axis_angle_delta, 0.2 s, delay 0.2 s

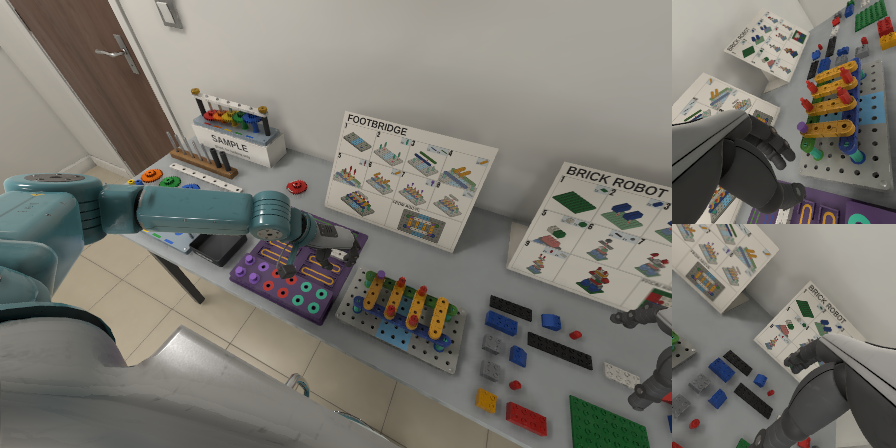R 383 -294 254, 0 0 -100, 100 0 0, 96, tips 15 -12 123, 21 106 124, 4 106 125. L 413 172 131, 5 -5 -100, -70 71 -7, 28, tips 15 -26 124, 23 -68 126, 6 -68 125. Base. Camera 110 33 669, 58 28 -77, 43 -90 0

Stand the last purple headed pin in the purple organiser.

right position: 0.0 0.0 0.0; rotation: 0.82 -0.19 0.54 0.1
left position: 3.5 -8.5 -0.7; rotation: -0.55 -0.83 0.12 0.2; thumb: 0.1 0.1 0.0; index: 0.0 0.0 0.0; middle: 0.0 0.0 0.0
